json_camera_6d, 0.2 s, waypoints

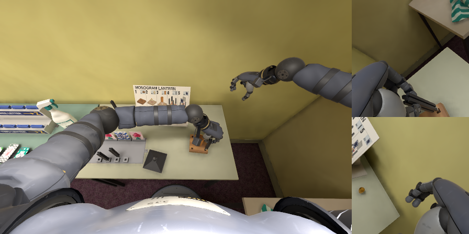R 299 -115 633, 0 55 84, -47 -74 49, 55, tips 15 12 124, 24 82 126, 7 82 125, -10 40 66, -21 39 59. L 168 118 648, 0 56 83, -99 -9 6, 3, tips 15 -33 124, 17 -57 126, 6 -45 63, -10 -43 56, -22 -42 51. Base. Camera 757, 0 -55 -84
{"right": {"position": [0.299, -0.115, 0.633], "rotation": [-0.883, 0.392, -0.258, -0.469, -0.738, 0.486], "gripper": 0.055, "thumb": [0.015, 0.012, 0.124], "index": [0.024, 0.082, 0.126], "middle": [0.007, 0.082, 0.125], "ring": [-0.010, 0.040, 0.066], "little": [-0.021, 0.039, 0.059]}, "left": {"position": [0.168, 0.118, 0.648], "rotation": [-0.112, 0.826, -0.553, -0.994, -0.092, 0.063], "gripper": 0.003, "thumb": [0.015, -0.033, 0.124], "index": [0.017, -0.057, 0.126], "middle": [0.006, -0.045, 0.063], "ring": [-0.010, -0.043, 0.056], "little": [-0.022, -0.042, 0.051]}, "base": [0.000, 0.000, 0.000]}

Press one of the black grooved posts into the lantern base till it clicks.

{"right": {"position": [0.299, -0.115, 0.632], "rotation": [-0.889, 0.381, -0.255, -0.459, -0.740, 0.491], "gripper": 0.054, "thumb": [0.015, 0.012, 0.124], "index": [0.024, 0.082, 0.126], "middle": [0.007, 0.081, 0.125], "ring": [-0.010, 0.040, 0.066], "little": [-0.022, 0.039, 0.059]}, "left": {"position": [0.167, 0.126, 0.661], "rotation": [-0.113, 0.829, -0.547, -0.994, -0.092, 0.066], "gripper": 0.000, "thumb": [0.018, -0.047, 0.119], "index": [0.018, -0.043, 0.120], "middle": [0.006, -0.045, 0.063], "ring": [-0.010, -0.043, 0.055], "little": [-0.021, -0.041, 0.051]}, "base": [0.000, 0.000, 0.000]}
